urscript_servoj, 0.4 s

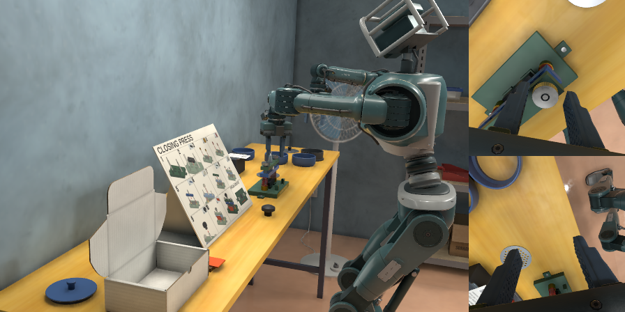R joints 114 79 -103 115 -76 92 -44, 377 -341 218, 2 14 -99, -99 17 1, 60. L joints 91 1 -96 74 -87 86 16, 466 -62 126, -1 1 -100, -83 -55 0, 40. Torso joints 378. Base. Camera 3 1763 544, 32 -92 -22, -94 -33 3
servoj([1.9902, 1.3840, -1.7954, 2.0148, -1.3180, 1.6090, -0.7619]) # right
rq_move(117) # right
servoj([1.5964, 0.0197, -1.6705, 1.2940, -1.5157, 1.4952, 0.2873]) # left
rq_move(162) # left
set_torso([0.378])
set_base([0.000, 0.000, 0.0000])

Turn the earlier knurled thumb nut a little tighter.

servoj([1.5840, 0.0215, -1.6803, 1.2987, -1.5278, 1.4803, 0.2912]) # left
